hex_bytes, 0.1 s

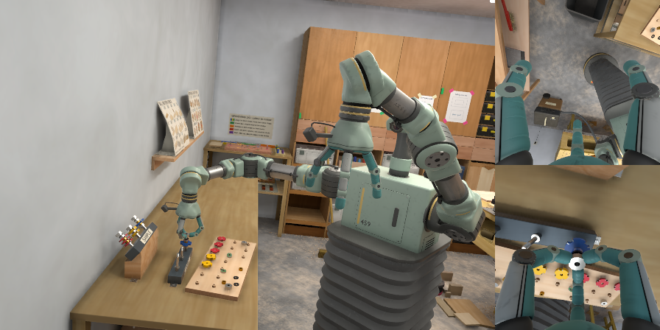R -175 622 1401, 0 100 0, 35 0 94, 17, tips 0 -17 131, 15 8 132, -13 9 131. L 219 207 769, 0 100 0, -69 0 72, 142, tips 0 82 147, 71 -41 147, -71 -41 147. Base. Camera 711, 2 22 98, 99 -10 0

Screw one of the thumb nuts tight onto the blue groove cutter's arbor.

8008008007FE7F7A9DFC8800800800800800800800800800800800800800800800000800800800800800800800800800800800800
